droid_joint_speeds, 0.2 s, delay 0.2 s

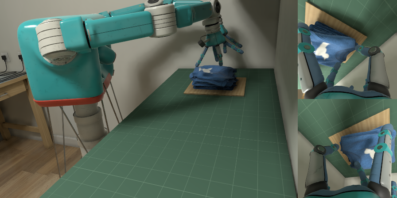R joints 98 9 -73 41 85 -84 -34, 597 16 145, 18 1 -98, 8 100 3, 57, tips 0 -35 123, 92 0 113, 0 35 123, -96 0 109. L joints 98 33 -95 42 -61 72 74, 659 170 149, 13 -21 -97, 66 75 -7, 56, tips 0 34 123, 96 0 108, 0 -35 123, -92 0 112. Torso joints 377. Base. Camera 305 -949 393, -2 93 -37, 99 -2 -11

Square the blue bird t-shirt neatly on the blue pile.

[-0.04, -0.04, -0.01, -0.06, -0.02, 0.04, 0.00, 0.81, 0.000, 0.041, -0.010, -0.006, 0.000, 0.002, 0.000, -0.056, -0.020, 0.008, 0.000, 0.004, -0.11, 0.12, 0.06, 0.13, 0.04, -0.15, -0.04, 0.66, 0.000, -0.021, -0.008, 0.000, 0.000, 0.000, 0.000, 0.033, -0.010, 0.000, 0.000, 0.000, 0.000, 0.000, 0.000, 0.00]
